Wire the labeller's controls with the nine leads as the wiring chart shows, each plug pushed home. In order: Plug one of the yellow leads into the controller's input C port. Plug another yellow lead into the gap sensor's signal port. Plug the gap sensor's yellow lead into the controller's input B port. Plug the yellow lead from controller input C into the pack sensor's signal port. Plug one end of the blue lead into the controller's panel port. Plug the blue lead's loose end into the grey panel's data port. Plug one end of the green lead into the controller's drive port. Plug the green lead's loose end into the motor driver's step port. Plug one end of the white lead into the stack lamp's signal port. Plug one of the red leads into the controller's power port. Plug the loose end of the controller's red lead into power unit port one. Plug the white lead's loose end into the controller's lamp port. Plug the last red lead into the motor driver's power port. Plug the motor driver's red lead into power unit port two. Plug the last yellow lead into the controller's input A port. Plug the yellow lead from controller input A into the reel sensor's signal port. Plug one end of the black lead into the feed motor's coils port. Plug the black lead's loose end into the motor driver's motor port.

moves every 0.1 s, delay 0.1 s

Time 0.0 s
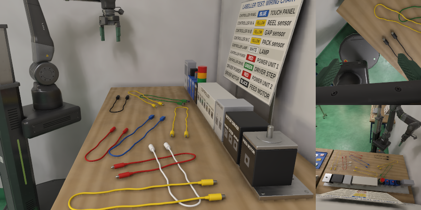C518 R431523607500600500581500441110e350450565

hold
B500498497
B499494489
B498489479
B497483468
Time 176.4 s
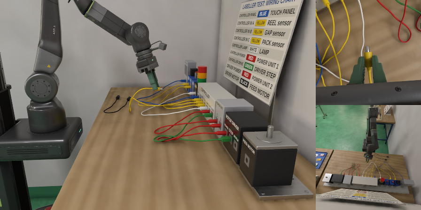C518 R496565505531594490471499404013e405453502

R527500564501490500500
R527501564501490500500
R527503564501490500500
R527507563500490500500
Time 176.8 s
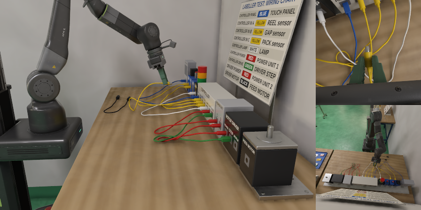C518 R507565532532594495486499401013e414456512

R527511562500491500500
R527515559501491500500
R527519555501491499500
R526522545501493499500
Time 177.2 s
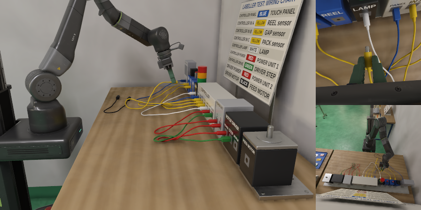C518 R516570554532595498497499400013e426464525

R525524533501495500500
R522523519501497500500
R518520509
R512513502500499499500
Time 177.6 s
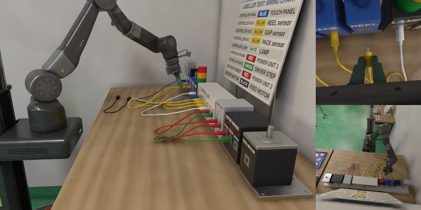C518 R528581570532595501506500400013e437475536

R507507500
hold
hold
hold
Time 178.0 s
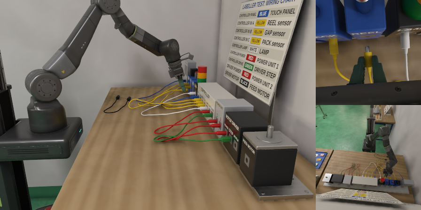C518 R530584570533595501506499400013e441478538

hold
hold
R500499498
R500499497
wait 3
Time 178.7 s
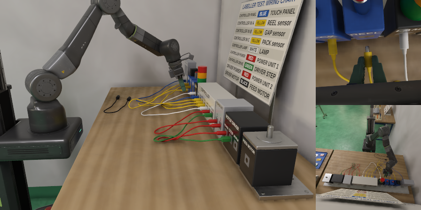C518 R531584570533594501506499400013e441478537

R502499499
R506499500
R508499500
R509499499
R509499499
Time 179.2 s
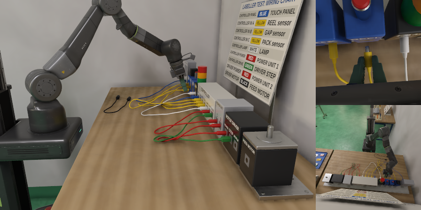C518 R533584570533595501506499400013e442479538

R509499499
R508498499
R510499500
R510499500
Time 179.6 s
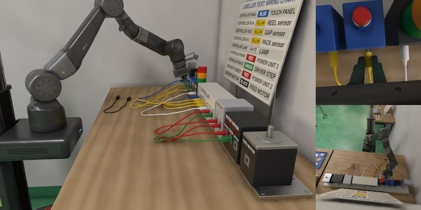C518 R536584570532595501506499400013e444481538

R510499500
R508499500
hold
hold
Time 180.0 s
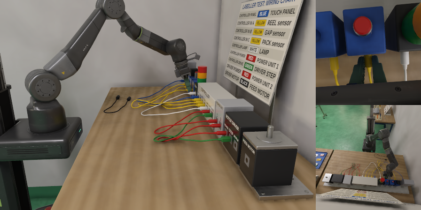C518 R538584570531595501506499400013e446483538

R501499500
R497499499
R496499499
hold
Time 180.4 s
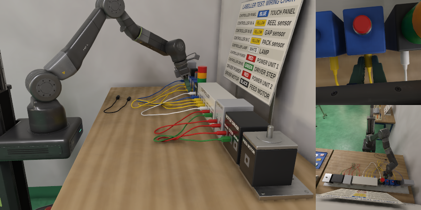C518 R538584570533595502506499400013e445482538

hold
R497499499500500500512
hold
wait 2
R497498499
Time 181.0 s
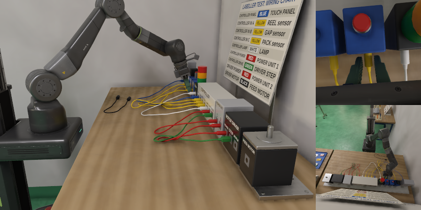C518 R537584570533594502506499400025e445482538

hold
R499497499
R499492499
R494485499500499500500
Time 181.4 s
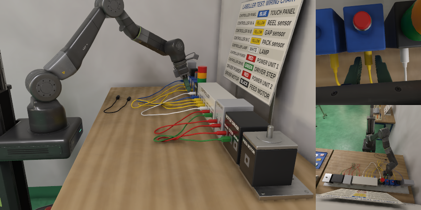C518 R537583570533594501506499400025e444481538

R488478500500497500500
R477475501500493500500
R464476502500488500500
R452482503500482500504
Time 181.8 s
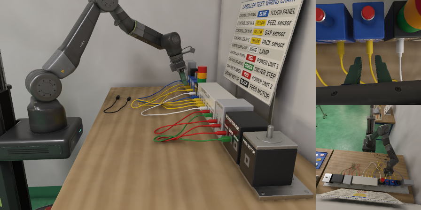C518 R530574571533594504514499401025e439476535

R442489504500476500500
R435494504500473500500
R433497504501473500500
R432499504501473501500
